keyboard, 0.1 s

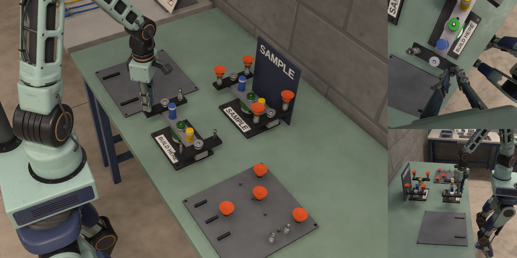R -150 956 1050, 0 100 0, -25 0 -97, 18. Base. Camera 1935, 0 72 70, 100 0 0

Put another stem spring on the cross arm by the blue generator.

> x3
